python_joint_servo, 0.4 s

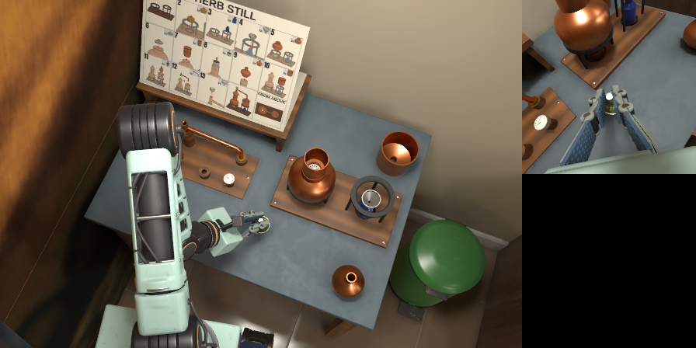R joints -14 62 1 140 -130 59 23, 386 -94 78, 47 -55 -69, -76 -65 0, 13. Torso joints 417. Base. Camera -2 -159 1416, 36 6 -93, 16 -99 0
arm.servo_j([-0.250, 1.088, 0.010, 2.444, -2.268, 1.031, 0.406])
arm.gripper.move(0.013)
torso.move(0.417)
base.move(0.000, 0.000, 0.000)

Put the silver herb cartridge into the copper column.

arm.servo_j([-0.235, 0.857, -0.027, 2.511, -2.253, 0.920, 0.261])
arm.gripper.move(0.000)
